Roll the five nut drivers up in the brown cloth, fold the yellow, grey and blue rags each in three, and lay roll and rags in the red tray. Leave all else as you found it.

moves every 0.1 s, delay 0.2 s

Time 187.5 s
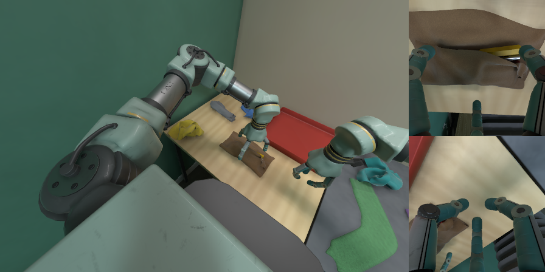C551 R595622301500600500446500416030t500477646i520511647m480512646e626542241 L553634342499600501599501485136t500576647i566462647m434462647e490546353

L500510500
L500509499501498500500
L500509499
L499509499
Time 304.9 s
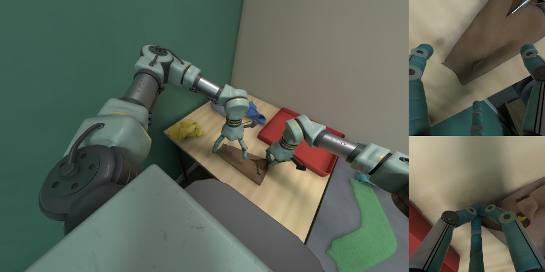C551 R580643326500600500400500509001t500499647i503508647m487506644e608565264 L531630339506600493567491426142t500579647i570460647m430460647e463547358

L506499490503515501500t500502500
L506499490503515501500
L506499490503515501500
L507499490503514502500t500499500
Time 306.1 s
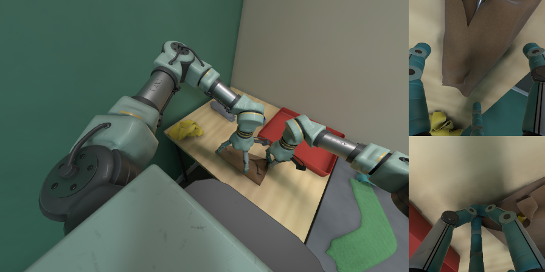C551 R580643326500600500400500509001t500499647i503508647m487506644e608565264 L537633331500600501530501405142t500582647i571459646m429459647e479544356

hold
hold
hold
hold
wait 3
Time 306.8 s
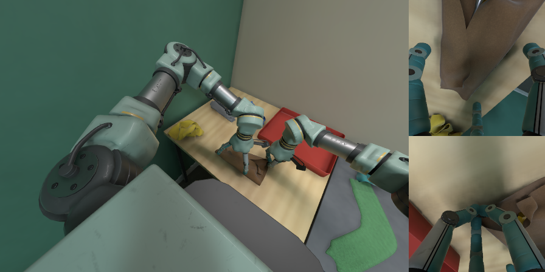C551 R580643326500600500400500509001t500499647i503508647m487506644e608565264 L538635331500600501530501405142t500582647i571459646m429459647e480545356

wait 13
L500503499
L500506499
L499510499
L500510499
L499511498
L500510498
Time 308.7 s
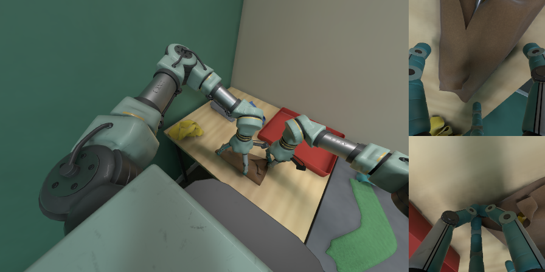C551 R580643326500600500400500509001t500499647i503508647m487506644e608565264 L538637331500600501530501405142t500582647i571459646m429459647e481546356

L499510498
L500508499
L500505499
hold
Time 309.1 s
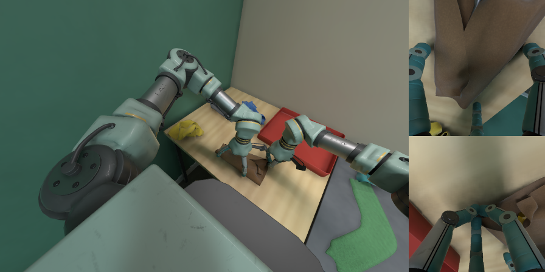C551 R580643326500600500400500509001t500499647i503508647m487506644e608565264 L538642331500600501530501405142t500582647i571459646m429459647e481549356

hold
hold
L499499498t500491500i492504500m507504500
Lt500488500i489506500m511506500
L499499497t500488500i490506500
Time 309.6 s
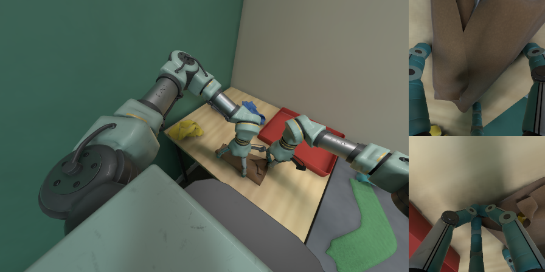C551 R580643326500600500400500509001t500499647i503508647m487506644e608565264 L538643331500600501530501405142t500582647i571459647m429459647e482550356

L499499497t500491500i491505500m509505500
Lt500493500i490506500m510506500
L499499497t500495500i490506500m510506500
L499498497t500494500i490506500m510506500
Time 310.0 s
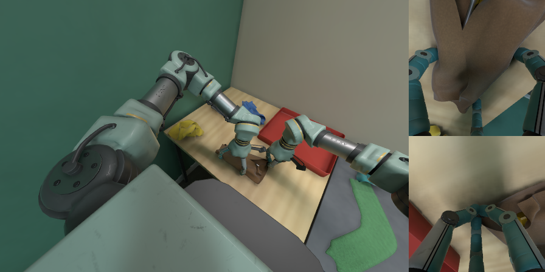C551 R580643326500600500400500509001t500499647i503508647m487506644e608565264 L537643330500600501530501405118t500568647i558467647m442466647e481550356

L499498496t500493500i496502500m504502500
Lt500492500i496502500m504502500
L500499497t500491500i496502500
L499499497t500501500i495503500m505503500
